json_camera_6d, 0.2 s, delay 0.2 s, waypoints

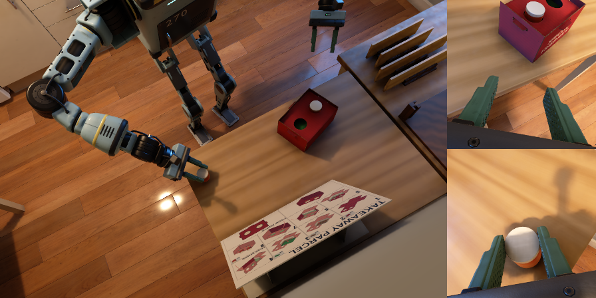R -73 81 1063, 81 39 43, -25 90 -35, 37. L 344 -347 1090, -5 95 30, -98 -10 16, 54. Base. Camera 1038, -11 -39 -91
{"right": {"position": [-0.073, 0.081, 1.063], "rotation": [0.525, -0.174, -0.833, -0.254, 0.902, -0.349], "gripper": 0.037}, "left": {"position": [0.344, -0.347, 1.090], "rotation": [-0.184, 0.288, -0.940, -0.982, -0.101, 0.161], "gripper": 0.054}, "base": [0.000, 0.000, 0.000]}

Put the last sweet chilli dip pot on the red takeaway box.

{"right": {"position": [-0.075, 0.073, 1.046], "rotation": [0.525, -0.175, -0.833, -0.254, 0.902, -0.349], "gripper": 0.032}, "left": {"position": [0.344, -0.347, 1.090], "rotation": [-0.183, 0.288, -0.940, -0.982, -0.104, 0.159], "gripper": 0.054}, "base": [0.001, 0.000, 0.000]}
